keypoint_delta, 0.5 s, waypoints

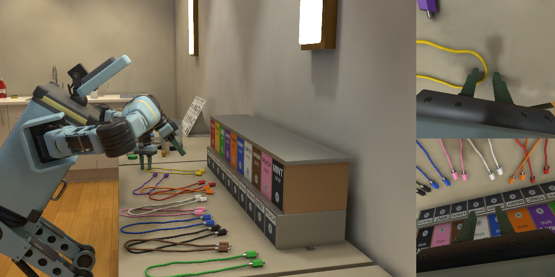R -102 335 1522, 56 82 13, -21 0 98, 38. L -323 545 2077, 0 100 0, -95 0 31, 30. Base. Camera 557, 0 19 98, 100 1 0

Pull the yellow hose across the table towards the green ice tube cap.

L500501500529500491472500509 B500500500
